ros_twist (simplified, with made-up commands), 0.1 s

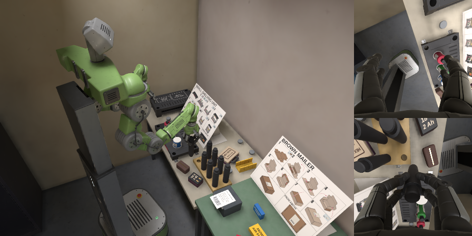R 447 -178 916, 1 0 -100, -96 27 -1, 10, tips 19 -14 146, 18 13 146, -18 15 146, -18 -16 146. L 414 306 1000, 0 1 -100, 80 -60 0, 126, tips 18 74 147, 18 -74 147, -18 -74 147, -18 74 147. Base. Camera -321 -1036 2022, 48 62 -62, 78 -63 -3

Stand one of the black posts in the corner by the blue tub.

right_twist: {linear: {x: -0.103, y: 0.175, z: 0.009}, angular: {x: -0.02, y: -0.14, z: 0.00}}
right_gripper: {position: 0.000}
right_thumb: {thumb_x: 0.000, thumb_y: 0.000, thumb_z: 0.000}
right_index: {index_x: 0.000, index_y: 0.000, index_z: 0.000}
right_middle: {middle_x: 0.000, middle_y: 0.000, middle_z: 0.000}
right_ring: {ring_x: 0.000, ring_y: 0.000, ring_z: 0.000}
left_twist: {linear: {x: 0.005, y: -0.017, z: 0.001}, angular: {x: 0.04, y: -0.03, z: -0.04}}
left_gripper: {position: 0.126}
left_thumb: {thumb_x: 0.000, thumb_y: 0.000, thumb_z: 0.000}
left_index: {index_x: 0.000, index_y: 0.000, index_z: 0.000}
left_middle: {middle_x: 0.000, middle_y: 0.000, middle_z: 0.000}
left_ring: {ring_x: 0.000, ring_y: 0.000, ring_z: 0.000}
cmd_vel: {linear: {x: 0.000, y: 0.000}, angular: {z: 0.00}}
